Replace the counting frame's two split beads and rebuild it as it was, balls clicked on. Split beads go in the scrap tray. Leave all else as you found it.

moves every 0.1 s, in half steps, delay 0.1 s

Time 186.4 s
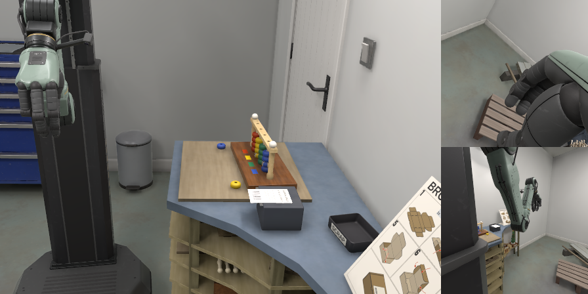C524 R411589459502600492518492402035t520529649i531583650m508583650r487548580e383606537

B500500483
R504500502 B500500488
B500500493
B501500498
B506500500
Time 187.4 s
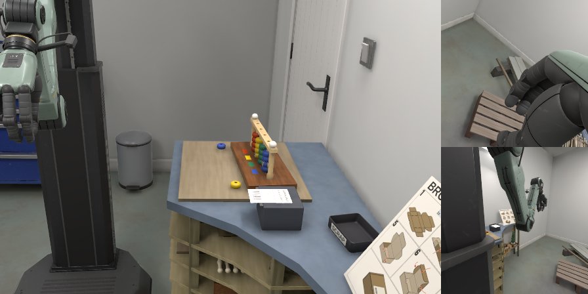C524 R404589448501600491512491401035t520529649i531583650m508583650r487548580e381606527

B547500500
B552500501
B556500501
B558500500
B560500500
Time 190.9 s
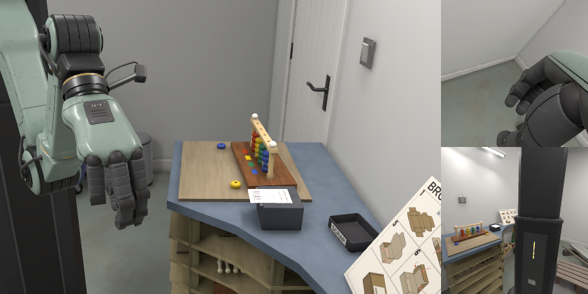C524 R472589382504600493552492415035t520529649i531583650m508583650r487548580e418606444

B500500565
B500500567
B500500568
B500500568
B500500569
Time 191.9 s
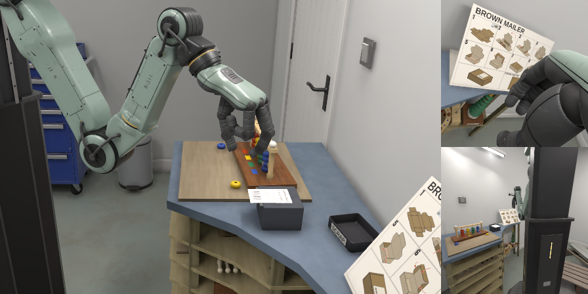C524 R517589446507600496588492452035t520529649i531583650m508583650r487548580e439606473

B500500565
B500500563
B500500561
B500500558
B500500556
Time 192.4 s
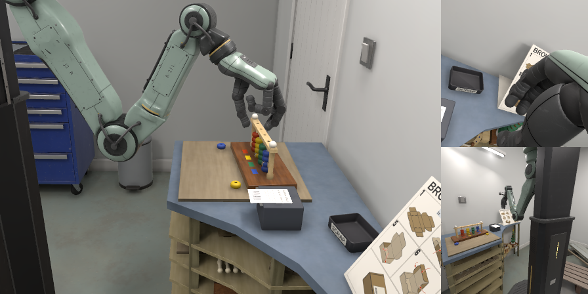C524 R525589479508600498596492473035t520529649i531583650m508583650r487548580e443606489

B500500552
B500500549
B500500546
B500500542
R500500498 B500500538
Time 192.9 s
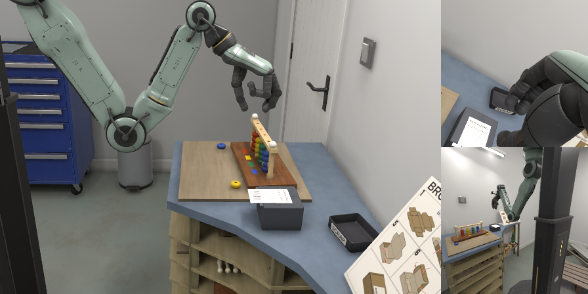C524 R525589513508600500600492496035t520529649i531583650m508583650r487548580e443606503

B500500534
B500500530
B500500525
B500500520
B500500516
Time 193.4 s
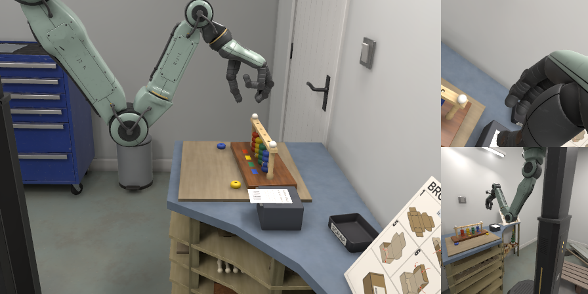C524 R522589532508600501599491508035t520529649i531583650m508583650r487548580e442606511

R500500498 B500500511
B500500507
hold
hold
hold
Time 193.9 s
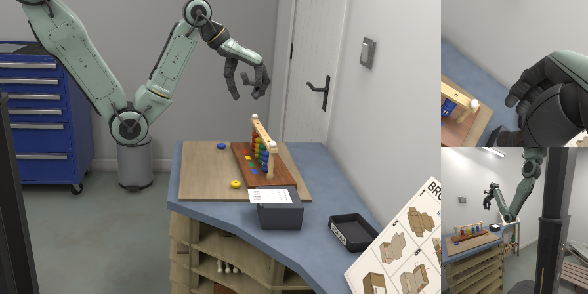C524 R520589537508600501599491512035t520529649i531583650m508583650r487548580e441606514

R500502500
R500510500e500510500
R500524500e502524500
R500536500e500536500
R500546500e494542498
R500550500e492544498
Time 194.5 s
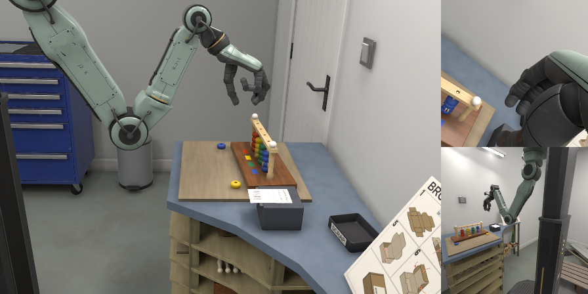C524 R520594537508600501599492512035t520529649i531583650m508583650r487548580e441611513

R500544500e496542500
R500538500e500540500
R500536500e502538500
R498540502e500540500
R498540502e500540500
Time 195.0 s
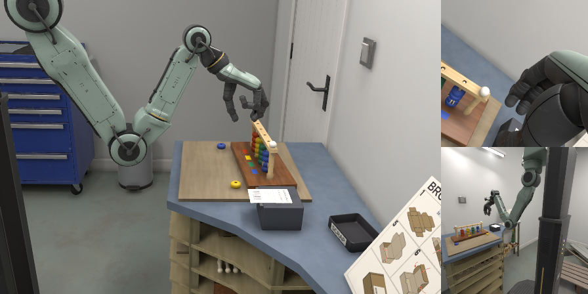C524 R520606537508600501599491512035t520529649i531583650m508583650r487548580e440622513

R500538500e502540500
R500540498e500540500
R500538500e502538500
R500526500e512532504
hold
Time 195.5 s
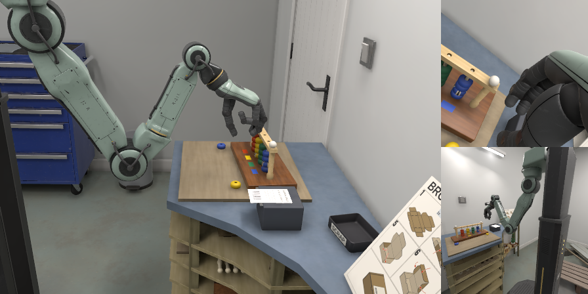C524 R520617537508600501599491512035t520529649i531583650m508583650r487548580e440634513

hold
hold
hold
hold
R518492518500500502500
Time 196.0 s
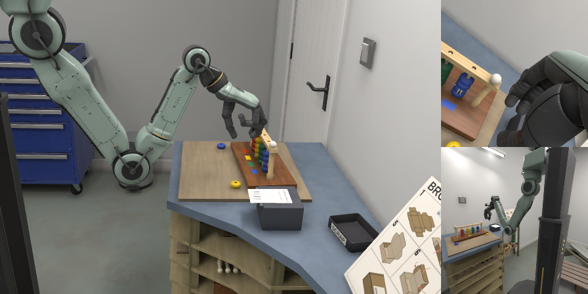C524 R520619537508600501599492512035t520529649i531583650m508583650r487548580e441636514

R537486535500500504500
R553496555498498504500
R566512569498498506500
R570524574500498506500
R568532571500498504500
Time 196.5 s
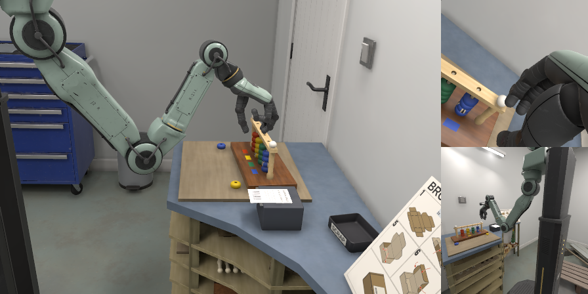C524 R529618546505600500599495513035t520529649i531583650m508583650r487548580e450629520

R553538551500500504500
R533538535
R516522518502500500500
hold
hold
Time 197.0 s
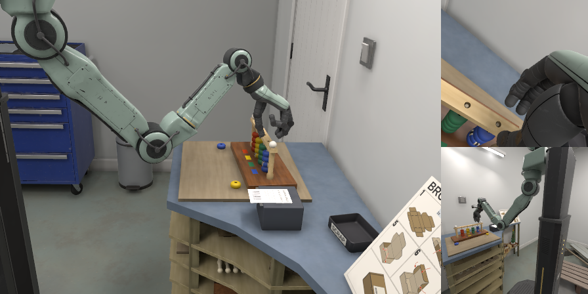C524 R543627561499600500599501514035t520529649i531583650m508583650r487548580e455624526

R498502498
R500504500
R498520500500498498500
R496534500
R496536500
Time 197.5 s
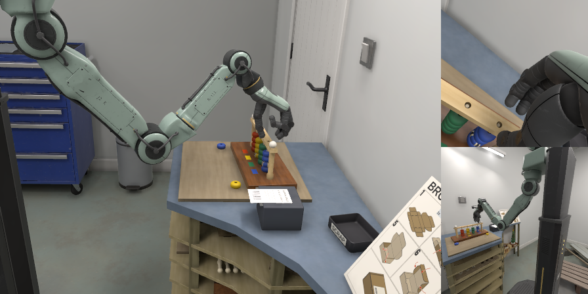C524 R543629561500600500599500514035t520529649i531583650m508583650r487548580e453626525

R498530500
R500518500
R500506498
R500500498
hold
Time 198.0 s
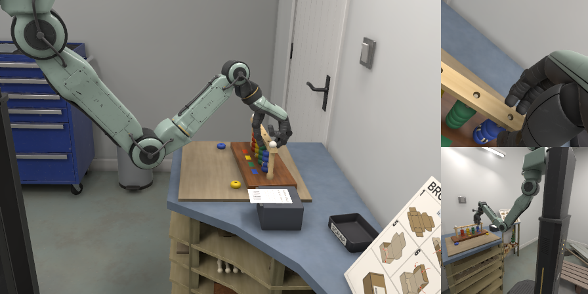C524 R543635561501600500599499515035t520529649i531583650m508583650r487548580e450628523

R500500502t500502500i500499500m500498500
Rt500505500i500495500m500495500
R498502500t500508500i500492500m500492500
Rt500510500i500489500m500490500
R500500500m500496500
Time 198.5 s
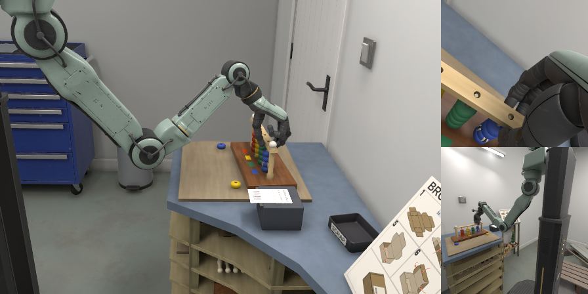C524 R543635561501600500599499514023t520535649i531578650m508577650r487548580e450628523

Rt501511496i499495498m499495497r500500498
Rt503526490i498490495m499489494r500500496
Rt504536484i497484493m499484491
Rt504534486m499484493r500500496
Rt504534486i497482494m499482492r500500497
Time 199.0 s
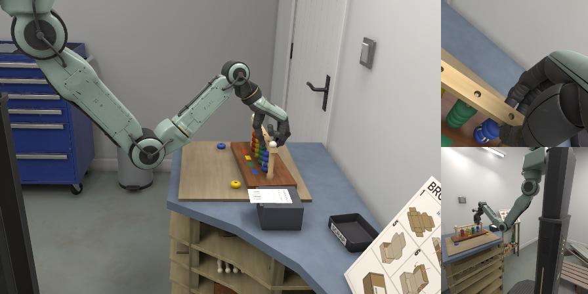C524 R543635561500600500599500515019t520538648i530576649m508576649r487548576e450629523

R500498500500500502500r500500497
R504500500498500516500i498482494r500500497
R508500500495500532500
R510500500495500538500r500501497
R508502502495500536500
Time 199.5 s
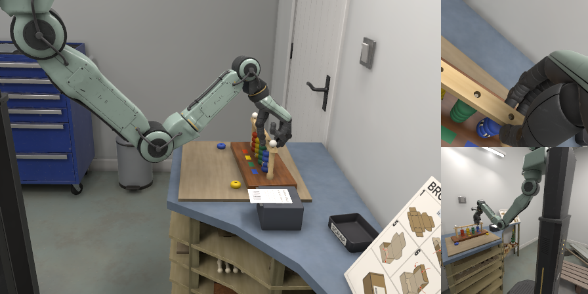C524 R543635561485599498598516515019t520537648i531575649m508575649r487548572e456624525

R504502500496500522500
Rt504536485m499484494r500501498
hold
R496500500
R498500500500500500500t503529490i498488496m499489496r500501499
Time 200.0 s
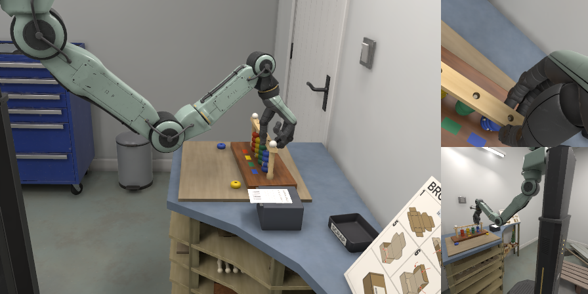C524 R543635561472596496595528514019t520536649i531574649m508575648r487550568e464616527

R496500500500500492500t501510498i499496499m500496499r500500501
R492500500502500480500t500499500i500501500m500501500
R492500498503500476500r500499501
R492500498503500476500i500501500
R494500500504500478500t500499500m500500499
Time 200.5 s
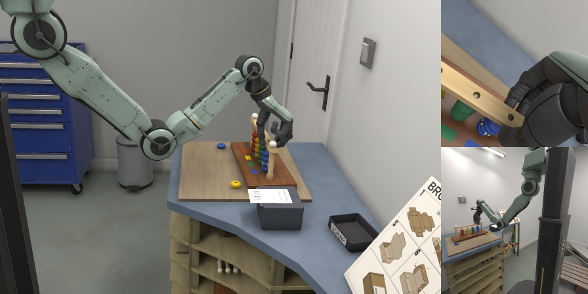C524 R543635561487599498598513515023t520534649i531577649m508577649r487550569e458622525

R494500500504500482500t500497500i500502500m500502500
R496500500502500488500t500493500i500506500m500506500r500499503
R498498496500500492500t500495500i500508500m500508501r500499506
R501490476502500494500t500498500i500505500m500505501r500499507
R503482456502500494500t500501500i500501501m500501501r500500506
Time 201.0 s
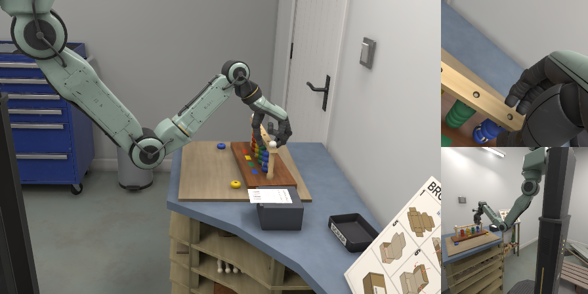C524 R543635560501600500599499515036t520528649i531583649m508584649r487549573e450628523

R505478448500500494500i500498501m500498501r500500504
R505480454500500494500i500498500m500498500r500500503
R501490476
R500498494
hold
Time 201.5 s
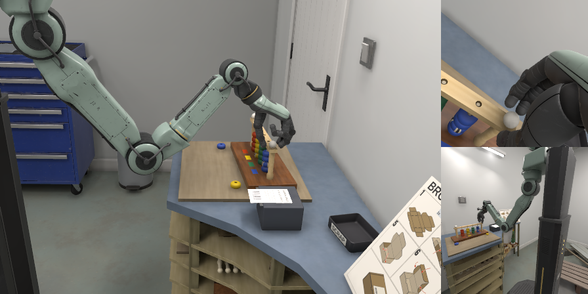C524 R544630550506600501599494515034t520529649i531582650m508582650r487548579e449630518

hold
R502500498t500504500i500497500m500497500
R502502498t500505500i500496500m500495500
Rt500505500i500496500m500495500
Rt500505500i500496500m500495500
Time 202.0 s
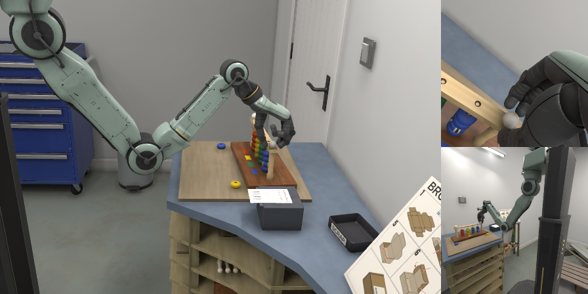C524 R544631550505600501599495515026t520533649i531579650m508579650r487548579e450630518

Rt500505500i500496500m500495500
Rt500505500i500496500m500495500
Rt500505500i500496500m500495500
Rt499500500i500495500m500500499
Rt500504499i500499500m500498499
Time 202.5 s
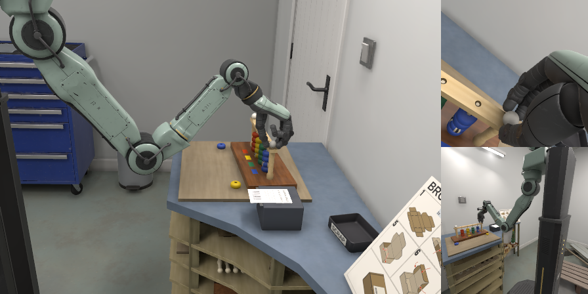C524 R544631550505600501599495515017t520538649i531574650m508573651r487548579e450630518

R500498502t500511497i499497499m500495498r500500498
R498480502t501513496i499497498r500500496
R496460500i499496498
R480458504i499494498m499493497r500500496
R458470509r500500497
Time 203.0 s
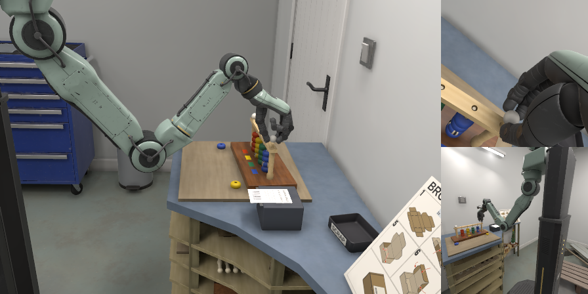C524 R543625550506600501599494515015t520540648i531574650m509574650r487548576e451629519

R432498514500500502500t501511497m499492497r500500497
R416522516t501513496i499493498r500501497
R414542516t502515496m500492497r500501497
R420556514500500502500t502516496i499492498m500492497r500501497
R428568512500500504500r500501497
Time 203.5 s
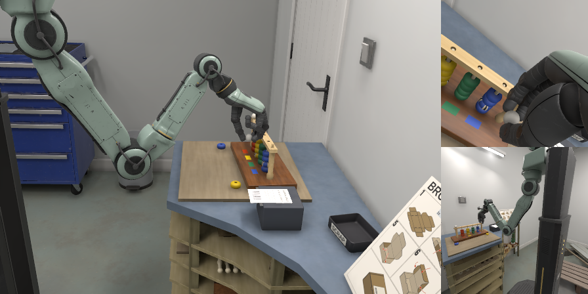C524 R523629554505600501599495515014t520540649i531574650m508573650r487549571e440635520

R436576511
R448584511t500513496i499493498r499501498
R460588509500500502500t500511497i499494499m500494498r499502499
R476588505
R488582502500500502500i499494498
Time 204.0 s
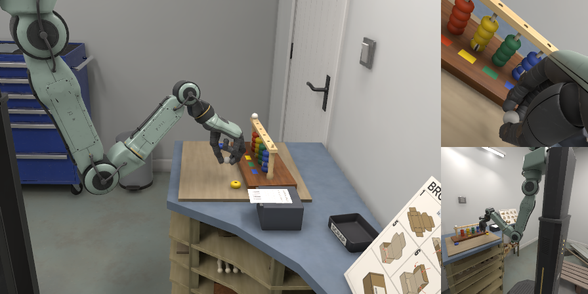C524 R508652557503600501599497514015t520540649i531574650m508573650r486551567e418644512

R496558500m500493497
R500534500t501513496m499492497
R500516500t501512496m499493497
Ri499495498
Ri499494498
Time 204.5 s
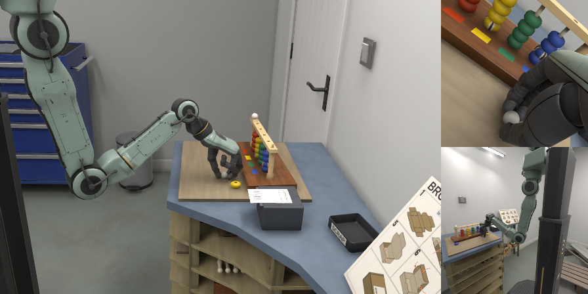C524 R507663557503600501599497515014t520540649i531573650m508573650r486552567e411646508

Rt501511497
Rt500508498i499496499m500495498
Rt500503500i500499500m500498500
R500502500t500499500i500501500m500501500
hold
Ri500501500
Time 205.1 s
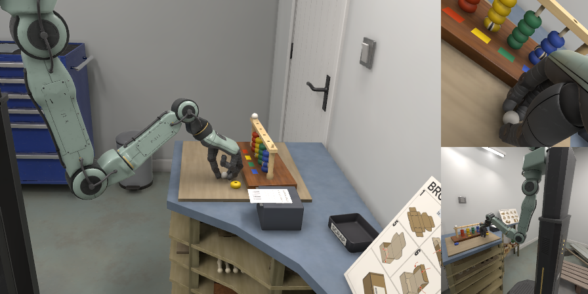C524 R507663557503600501599497515016t520539649i531575650m508574651r486552567e411646508

Rt500499500i500501500m500501500
Rt500496500i500503500m500503500
Rt500491500i500507499m500508499r500498503
R500498500t500490500i500506500r501497507
R500476500t500490500i500503500m500504499r501497508
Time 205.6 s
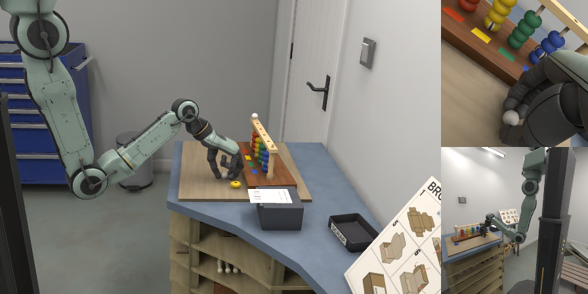C524 R507663557503600501599497515022t520537648i531579650m508578650r486552568e411646508

R502452504t500495500r500498507
R508438518t500501500m500499500r500500505
R517430534r500500504
R525426551t500503500
R529426567
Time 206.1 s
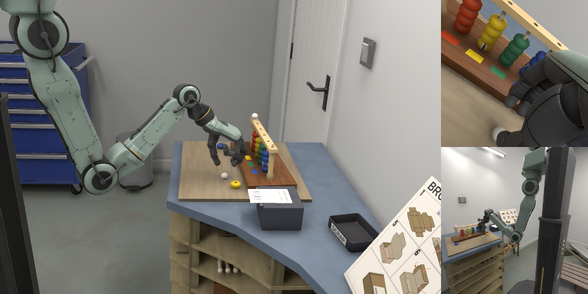C524 R509650561503600501599497514033t520529648i531582650m508582649r487549578e419644514

R534428575500500498500
R536432579
R538436583
R538442585
R540450589500498498500
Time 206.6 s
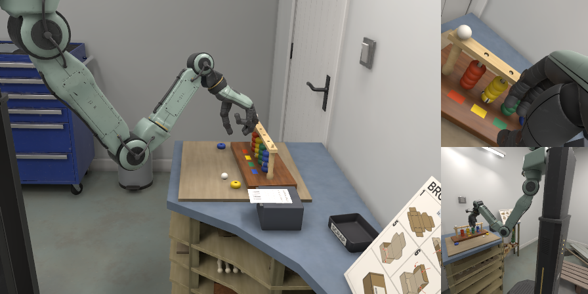C524 R518633579504600500599496514031t520531648i531582650m508581649r487548580e438632533

R540456593
R542466595502500498500
R542480593
R536498579502500496500
R527510557
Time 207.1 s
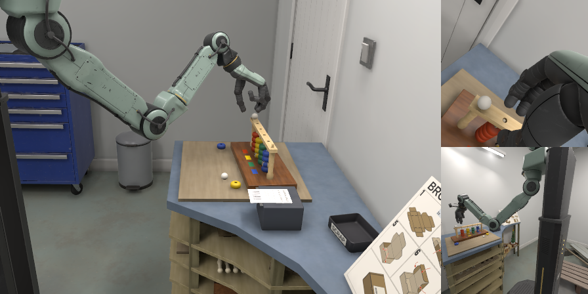C524 R530620608504600500599497515031t520531648i531582650m508581649r487548580e449615551

R513510530
hold
R500502498
hold
hold
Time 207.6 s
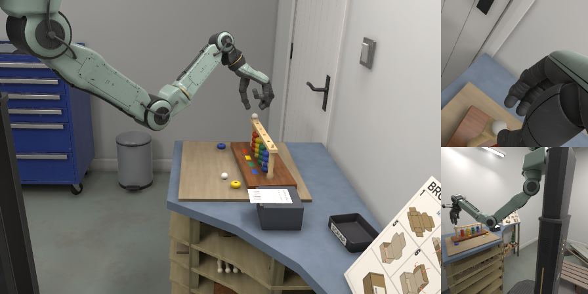C524 R534622616505600500599495515031t520531648i531582650m508581649r487548580e450611555

hold
R502520498
R502540498
R502542498
R502532498
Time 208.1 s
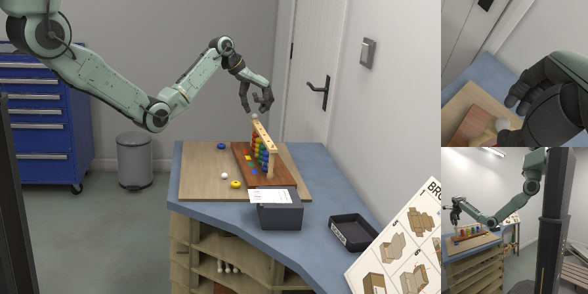C524 R534626615505600501599495515031t520531648i531582650m508581649r487548580e449613553

R500518500
hold
hold
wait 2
R498500500i500499500m501499500
R498502500t500504500i500495500m501496500
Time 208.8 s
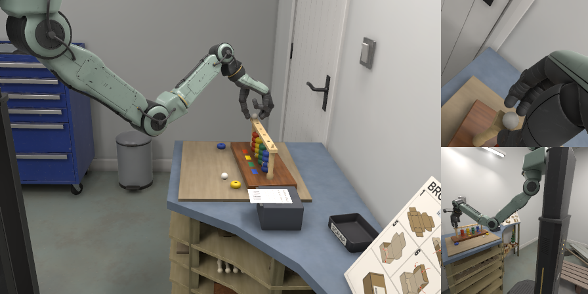C524 R534631615505600501599495515031t520531648i531582650m508581649r487548580e448615552

hold
Ri500495500m500496500
Rt499503500i500495500m500496500
Rt499503500i500495500m500496500
Rt500503500i500495500m500496500
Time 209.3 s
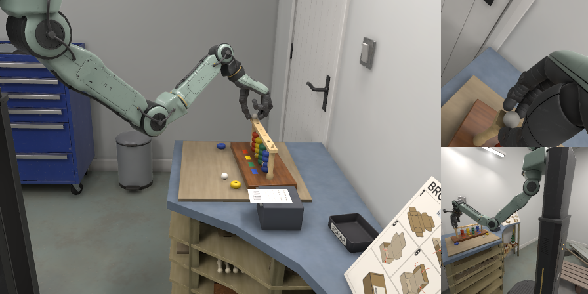C524 R534631615505600501599495515021t520535648i531575650m508576649r487548580e448615552

Rt500503500i499499500m500495500
Rt500501500i499498500m500499500
R500496500t501507498i499496498m499498498r500500498
R500478500t501510497i499494498m499496498r500500496
R496460498
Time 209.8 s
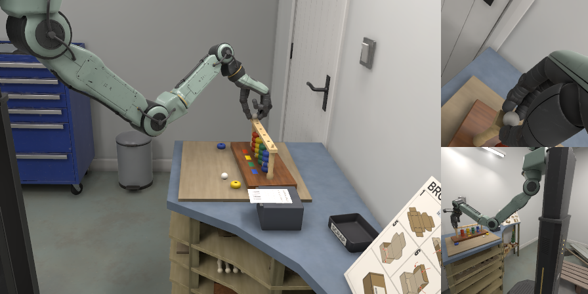C524 R534631615505600501599495515017t519537648i531573650m508574650r487548579e448615552

R480458492t501510498i499494499m500495499r500500496
R460472485i499493498r500500497
R437498477500500502500t501510497m500495498r500500497
R423524472t501512497i499493498m500495498r500501497
R421544470t501514496i499492498m500494497r500501497
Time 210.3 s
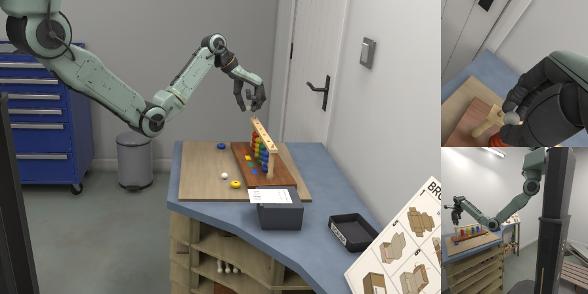C524 R526623612505600501599495515015t519538648i531572650m508572650r487548573e445617552

R425558472498500502500r500501497
R431570476498500504500r500501497
R442578479
R452586483
R464590487500500502500r500502499
